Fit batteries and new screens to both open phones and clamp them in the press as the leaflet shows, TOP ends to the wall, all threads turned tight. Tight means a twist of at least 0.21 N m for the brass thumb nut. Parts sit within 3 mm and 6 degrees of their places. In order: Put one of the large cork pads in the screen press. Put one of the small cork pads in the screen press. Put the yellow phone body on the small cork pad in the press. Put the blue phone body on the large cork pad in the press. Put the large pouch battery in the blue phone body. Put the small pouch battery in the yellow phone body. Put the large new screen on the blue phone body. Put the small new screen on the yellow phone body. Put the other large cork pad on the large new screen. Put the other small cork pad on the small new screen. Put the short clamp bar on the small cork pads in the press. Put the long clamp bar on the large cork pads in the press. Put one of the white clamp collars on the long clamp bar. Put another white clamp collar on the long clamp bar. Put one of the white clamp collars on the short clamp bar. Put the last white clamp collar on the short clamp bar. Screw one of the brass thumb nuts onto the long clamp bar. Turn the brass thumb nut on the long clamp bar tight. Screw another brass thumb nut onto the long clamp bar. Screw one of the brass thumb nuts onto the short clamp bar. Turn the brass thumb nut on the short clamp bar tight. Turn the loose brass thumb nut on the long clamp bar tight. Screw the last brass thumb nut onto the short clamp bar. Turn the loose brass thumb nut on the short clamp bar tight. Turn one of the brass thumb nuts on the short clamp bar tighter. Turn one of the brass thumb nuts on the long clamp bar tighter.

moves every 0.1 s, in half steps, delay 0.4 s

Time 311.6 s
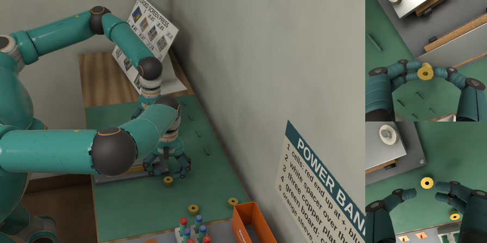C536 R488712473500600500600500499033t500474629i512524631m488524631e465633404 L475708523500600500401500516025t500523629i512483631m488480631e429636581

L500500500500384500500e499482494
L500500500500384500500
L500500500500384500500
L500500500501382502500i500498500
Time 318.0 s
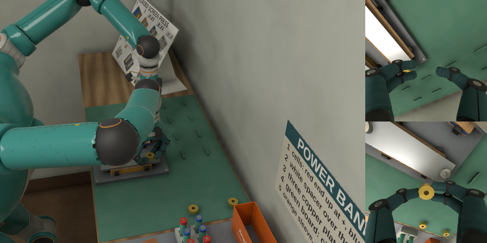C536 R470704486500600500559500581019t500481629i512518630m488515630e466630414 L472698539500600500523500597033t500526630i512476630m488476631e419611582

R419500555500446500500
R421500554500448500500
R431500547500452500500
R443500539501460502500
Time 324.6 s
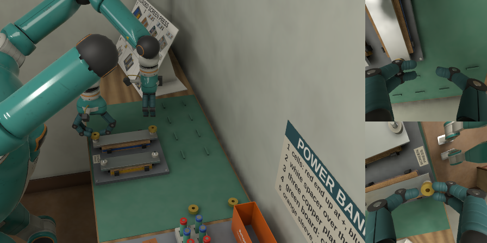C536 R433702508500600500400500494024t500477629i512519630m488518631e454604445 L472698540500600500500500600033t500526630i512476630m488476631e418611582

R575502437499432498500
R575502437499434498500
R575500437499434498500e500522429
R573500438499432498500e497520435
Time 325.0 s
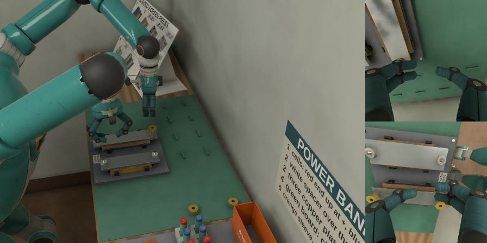C536 R448699495499600500414500449032t500474630i512523631m488524631e459609425 L472699540500600500500500600033t500526630i512476630m488476631e418611582

R573500438499432498500e497526440
R575500437499432498500e494524443
R573500438500432500500e493522451
R573500438500432500500e491518456
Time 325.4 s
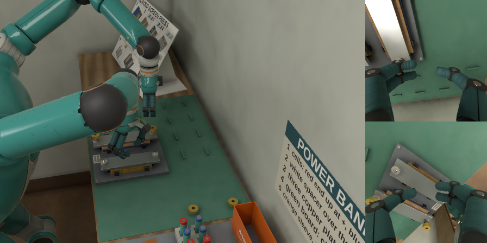C536 R465699481500600500450500414033t500474629i512524631m488525631e460615409 L472699540500600500500500600033t500526630i512476630m488476631e418611582

R572500436499432498500
R572504436499432498500
R573512438499432498500
R572524441499434498500
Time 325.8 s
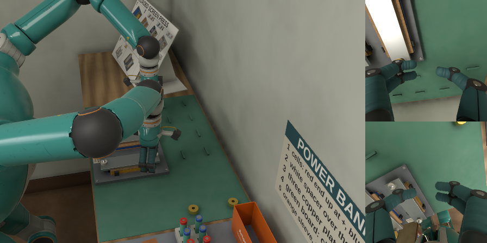C536 R481699467499600500499500400033t500474629i512524631m488525631e458620397 L472698540500600500500500600033t500526630i512476630m488476631e418611582

R559538451499446498500
R544550462499458498500
R527548477499474498500
R512534492500490500500
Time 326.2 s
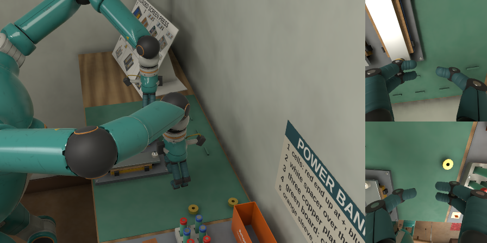C536 R497701454499600500548500412033t500474629i512524631m488525631e458626392 L472699540500600500500500600033t500526630i512476630m488476631e418611582

R502518499
hold
hold
hold
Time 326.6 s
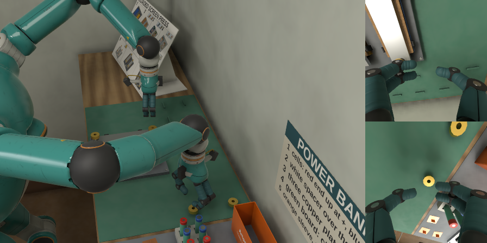C536 R505710446499600500570500428033t500474629i512524631m488525631e459632391 L472699540500600500500500600033t500526630i512476630m488476631e418611582

R500502500500490500500
R502504499500480500500
R502508499499470498500e502500504
R502510499499460498500e501500502
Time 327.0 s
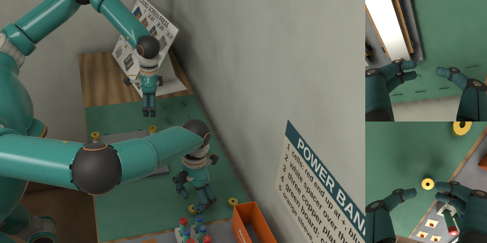C536 R505712447499600500570500428033t500474629i512524631m488525631e459632391 L472699540500600500500500600033t500526630i512476630m488476631e418611582

R502512499500452500500e502506499
R503516497500452500500e502510499
R504520498500464500500
R502526499500476500500
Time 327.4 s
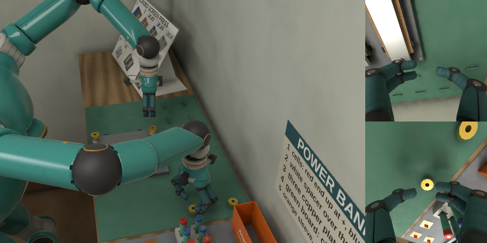C536 R506713446500600500582500442033t500474629i512524631m488525631e460632391 L472698540500600500500500600033t500526630i512476630m488476631e418611582

R500524500
R499518498t500506500i500496500m500495500
R500510500500500500500t500507500i500495500
R500504500i500495500m500495500
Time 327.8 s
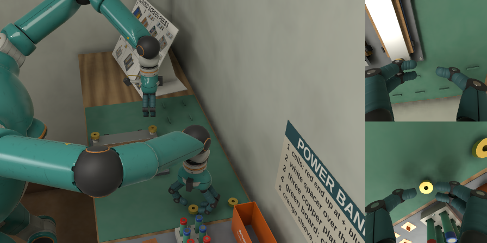C536 R506717446500600500595500470033t500474629i512524631m488525631e460635392 L472699540500600500500500600033t500526630i512476630m488476631e418611582

Rt500498500i500495500m500495500
Ri500495500m500495500
Ri500500499m500495500
Ri500502500m500494500
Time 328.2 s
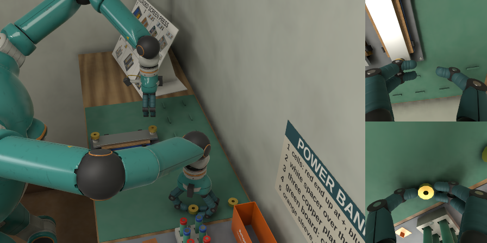C536 R506720446500600500596500473024t500479630i512520631m488521631e461636392 L472699540500600500500500600033t500526630i512476630m488476631e418611582

Rm500494500
Ri500501500m500494499
R500498500t500504499i500498499m500499498
R500494500t500506498i500497499
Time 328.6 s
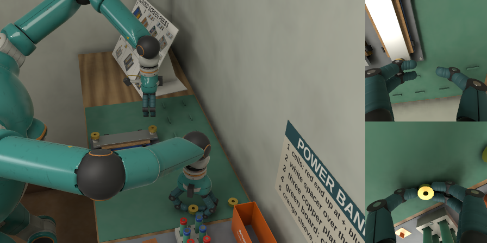C536 R506720446500600500596500473023t500477630i512518630m488515631e461636392 L472699540500600500500500600033t500526630i512476630m488476631e418611582

R498484501t500505498m500501499
R495470504500496500500t500503499m500498499
R482454513500482500500i500497499m500497499
R466444522500468500500t500503499
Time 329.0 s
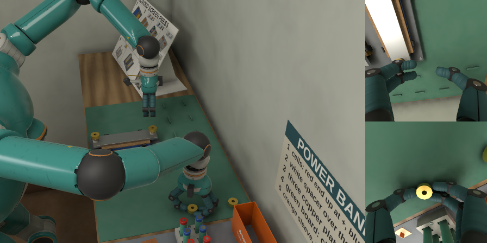C536 R506720446500600500596500473021t500477629i512518630m488512630e461636392 L472699540500600500500500600033t500526630i512476630m488476631e418611582

R446448531500452500500i500496499m500497499
R432458540500440500500t500504499e493476499
R429472546500434500500m500497499e495476504
R425486548500430500500t500505498i500496498m500496499
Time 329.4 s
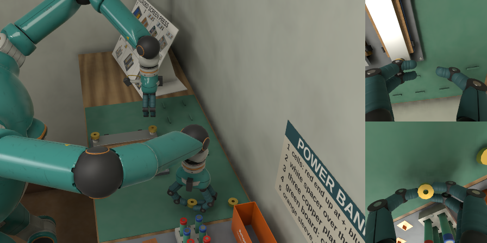C536 R503712448500600500598500482019t500479629i512518630m488513630e459632390 L473699540500600500500500600033t500526630i512476630m488476631e418611582

R424498546498430501500t500504498m500497499
R425498548500432500500t500503498i500497498
R423500549501432502500m500498499
R423500549501430502500i500497499e512496532
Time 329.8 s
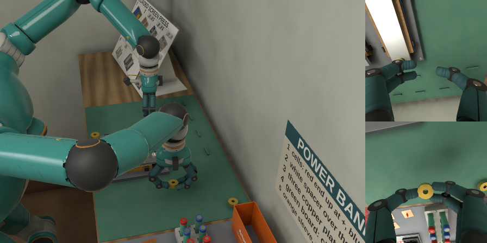C536 R489704457500600500596500528018t500480629i512517630m488512630e458628391 L472699540500600500500500600033t500526630i512476630m488476631e419611582

R423500549500430500500e514494540
R424500546500432500500e514492544
R424500546500432500500
R427500547500434500500
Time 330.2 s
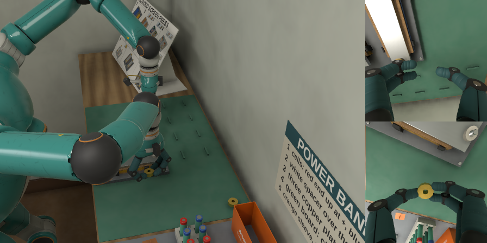C536 R472704467500600500568500574018t500479629i512517630m488512631e460627396 L472699540500600500500500600033t500526630i512476630m488476631e419611582

R432500544499438503500
R444500537501448502500
R461502525500464500500
R477504513500480500500
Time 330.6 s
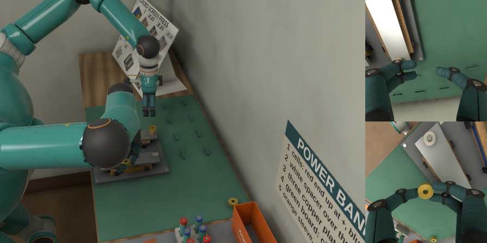C536 R455704478501600500521500598018t500479629i512517630m488512631e464626407 L472698540500600500500500600033t500526630i512476630m488476631e418611582

R491504504
R498502501
hold
hold
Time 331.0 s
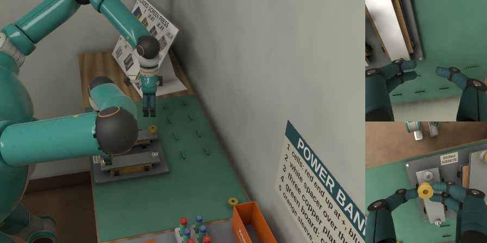C536 R444704484500600500486500599018t500479629i512517630m488512631e466627415 L472699540500600500500500600033t500526630i512476630m488476631e418611582

R496500500501502506500e499498494
R489500501501504513500e500504491
R489502501502504514500e499508494
R491504500501504513500
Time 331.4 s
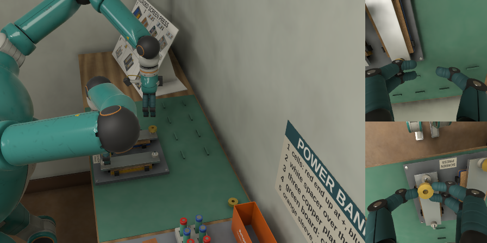C536 R443705485500600500485500599018t500479629i512517630m488512631e466627416 L472699540500600500500500600033t500526630i512476630m488476631e418611582

R493504499
R497506499
R500508500
R500510500
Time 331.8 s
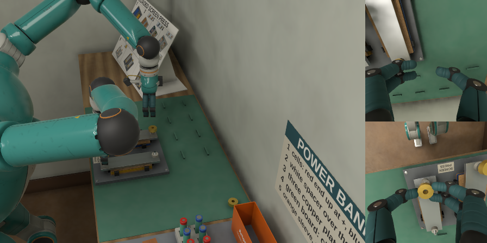C536 R441705485490600501488498599018t500479629i512517630m488512631e466628414 L472699540500600500500500600033t500526630i512476630m488476631e419611582

R500510500
R500508500
R500504500i500496498m500498500
hold
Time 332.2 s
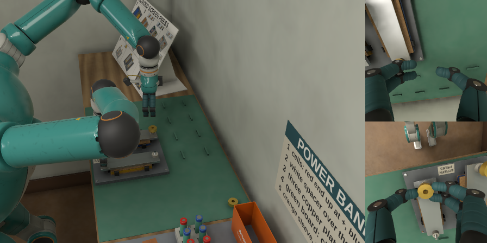C536 R440707485490599501488497599018t500479629i512517630m488512631e466629414 L472699540500600500500500600033t500526630i512476630m488476631e418611582

hold
R497502499498504490500
R495502498497514479500
R495502498495554485500
R497502497498596496500t500504499m500497498e497488508
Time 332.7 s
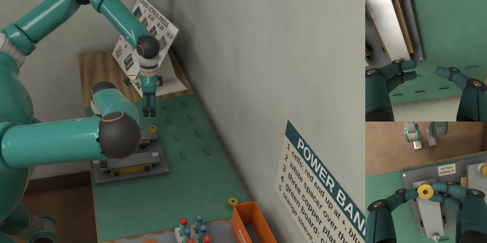C536 R440708485490599501488497599018t500479629i512517630m488512631e466630414 L472699540500600500500500600033t500526630i512476630m488476631e418611582

R497502497500614500500
R496502500501616502500i500496498e497490503
R496502500501618502500
R496502502501618502500i500496499e496490506
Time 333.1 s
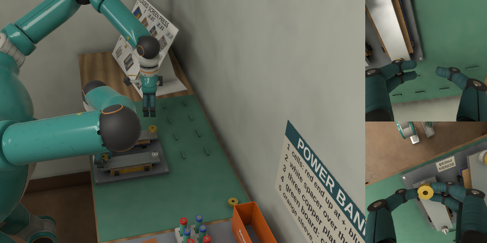C536 R440708484500600500527500596018t500479629i512517629m488512631e466627417 L473699540500600500500500600033t500526630i512476630m488476631e419611582

R497502503500618500500
R497500503500620500500
R498500505500618500500e497486508
R500502504501618502500
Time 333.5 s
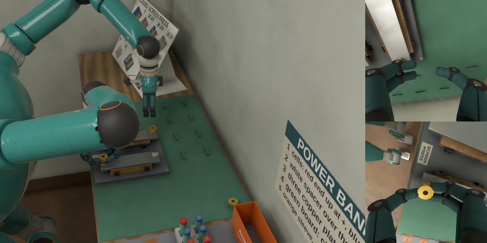C536 R440708484500600500592500540018t500480629i512517629m488512631e465625417 L473699540500600500500500600033t500526630i512476630m488476631e419611582

R501502506503618501500
R503500505502620499500e496488506
R503500505500618500500
R504502505501618502500e493484510
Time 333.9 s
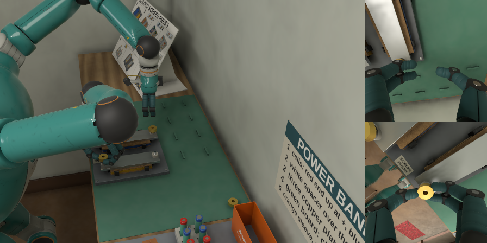C536 R440708484500600500589500454018t500480629i512517629m488512631e465623418 L472698540500600500500500600033t500526630i512476630m488476631e418611582

R504502505501618502500
R506500504500618500500
R505502502500618500500
R505502502501618502500e495484503
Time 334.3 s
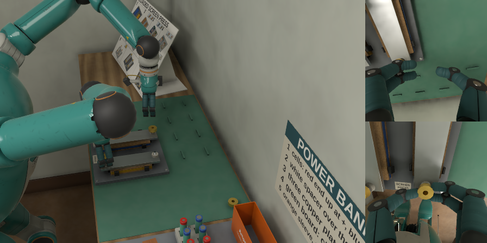C536 R439708484500600500519500402018t500480629i512517629m488512631e464620419 L472699540500600500500500600033t500526630i512476630m488476631e418611582

R506502499501620502500
R506502499500620500500
R504502498500618500500e494488507
R504502498501620502500
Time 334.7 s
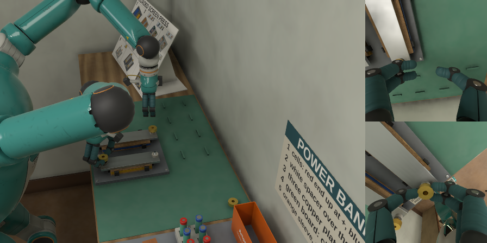C536 R439708484500600500436500423018t500480629i512517629m488513631e463617421 L472699540500600500500500600033t500526630i512476630m488476631e418611582

R503502497501620502500e493484503
R503502497501614502500i500497500
R501502497501588502500t500501500i500499500m500499500
R500502496501554502500t500499500i500501500m500501500
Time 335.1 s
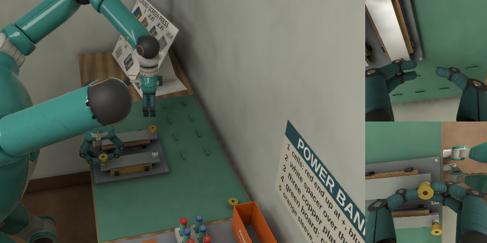C536 R440708485500600500400500502018t500480629i512517629m488513631e462614422 L472699540500600500500500600033t500526630i512476630m488476631e418611582

R498502496500510500500t500498500i500502500m500502500
R499502498500470500500t500496500i500503500m500503500e500500500
R499500498500428500500i500503500m500503500
R502500499500398500500
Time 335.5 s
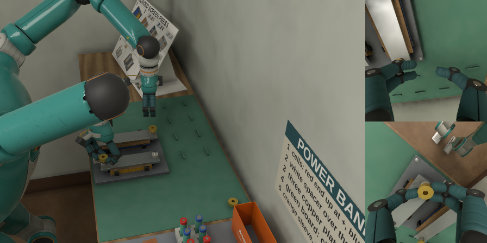C536 R440708485500600500421500562019t500479630i512517630m488513631e461612423 L473699540500600500500500600033t500526630i512476630m488476631e418611582

R502500499499386498500t500500499i500500499m500502500e506516495
R500500500499384498500t500501500i500499500m500501499
R500500500500384500500e505512496
R500500500500382500500
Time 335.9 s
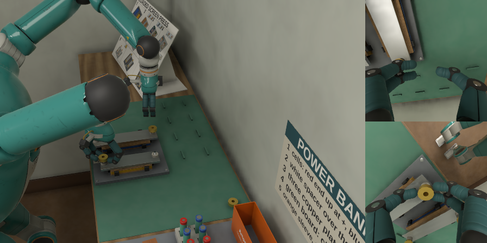C536 R440709484500600500402500518026t500475629i512520630m488517631e462614422 L472699540500600500500500600033t500526630i512476630m488476631e418611582

R500500500499382498500i500501500m500503500
R500502500499384498500i500501500m500503500e506514495
R500500500500382500500m500503500e503508497
R500500500500382500500t500501500i500501501
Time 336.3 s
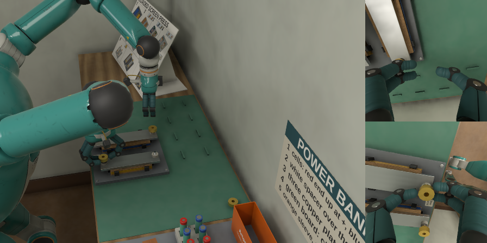C536 R440708484500600500424500435026t500476629i512520630m488518631e463617421 L472698540500600500500500600033t500526630i512476630m488476631e418611582

R500500500500384500500e504510494
R500500500500384500500
R500500500499384498500e505510496
R500500500499384498500
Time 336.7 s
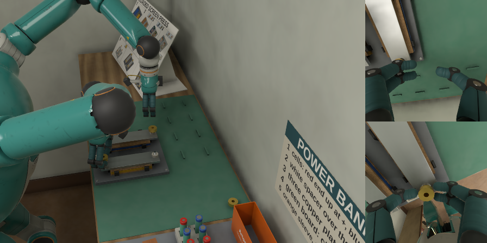C536 R440709484500600500504500400027t500476629i512521630m488521631e464620420 L472698540500600500500500600033t500526630i512476630m488476631e418611582

R500500500500382500500e503508497
R502502499500382500500
R500500500500382500500e503510497
R499500498500382500500
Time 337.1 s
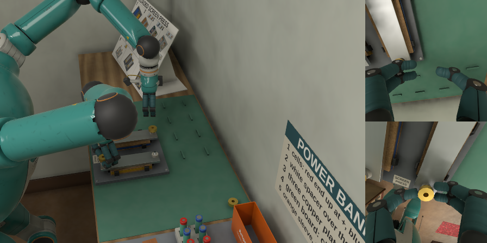C536 R440709484500600500580500440027t500477629i512521630m488522631e465622419 L472698540500600500500500600033t500526630i512476630m488476631e418611582

R500500500500384500500e502508499
R500500500499384498500
R500500500499384498500e503506497
R500500500500382500500i500496500m500496500
